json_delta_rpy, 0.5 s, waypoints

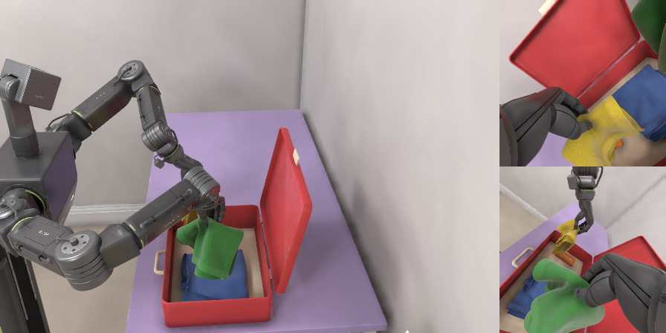R 528 -148 292, 0 0 -100, 17 99 0, 4, tips 13 34 103, 13 51 106, 3 50 106, -11 44 103, -24 44 92. L 479 100 237, -1 0 -100, -100 -3 1, 2, tips 15 -34 104, 19 -50 106, 3 -48 106, -11 -41 102, -23 -42 92. Base. Camera 589 -1232 1097, 4 86 -51, 100 -5 0

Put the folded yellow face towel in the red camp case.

{"right": {"position": {"x": -0.1, "y": -0.1, "z": 0.3}, "rotation": {"roll": 0.0, "pitch": 0.0, "yaw": -0.1}, "grip": 0.00, "thumb": {"thumb_x": 3.9, "thumb_y": 25.0, "thumb_z": -13.5}, "index": {"index_x": 3.7, "index_y": -19.8, "index_z": -8.2}, "middle": {"middle_x": 0.9, "middle_y": -10.8, "middle_z": -5.1}, "ring": {"ring_x": 0.3, "ring_y": -1.7, "ring_z": -0.7}}, "left": {"position": {"x": 11.2, "y": -6.1, "z": -72.6}, "rotation": {"roll": -0.3, "pitch": 2.5, "yaw": 1.4}, "grip": 0.00, "thumb": {"thumb_x": 2.3, "thumb_y": -28.2, "thumb_z": -15.6}, "index": {"index_x": -2.3, "index_y": 20.4, "index_z": -9.4}, "middle": {"middle_x": 0.1, "middle_y": 10.0, "middle_z": -5.1}, "ring": {"ring_x": 0.2, "ring_y": 0.7, "ring_z": -0.3}, "little": {"little_x": 0.0, "little_y": 0.1, "little_z": 0.0}}, "base": {"forward": 0.0, "left": 0.1, "turn_left": 0.0}}
